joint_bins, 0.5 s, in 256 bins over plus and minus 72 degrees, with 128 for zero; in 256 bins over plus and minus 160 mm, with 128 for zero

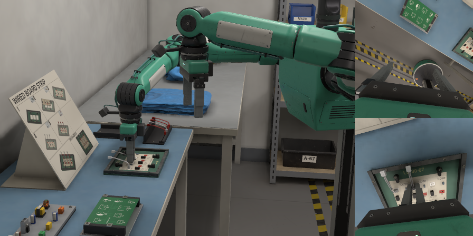R joints 90 11 -105 68 96 -76 75, 686 -15 22, 0 1 -100, -32 -95 -1, 10. L joints 124 58 -110 94 -72 98 -146, 582 388 290, 0 0 -100, 0 -100 0, 110. Torso joints 563. Base. Camera 907 1763 653, -20 -94 -27, -98 20 1

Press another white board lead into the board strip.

127 127 128 127 127 129 128 0 128 128 128 127 128 128 128 255 128 128 128 128
